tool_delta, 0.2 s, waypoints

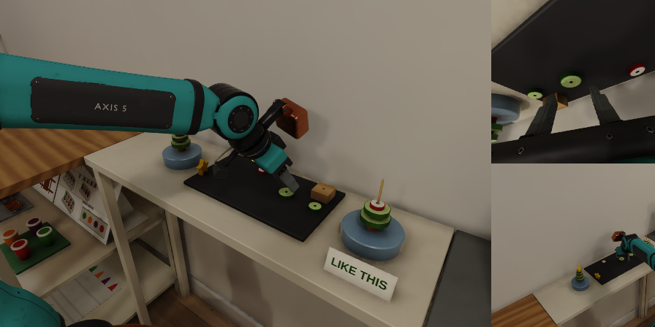R 73 373 587, 49 82 30, -52 0 85, 52. Camera 429, -1 49 87, 100 3 0

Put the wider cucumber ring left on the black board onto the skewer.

R509499529
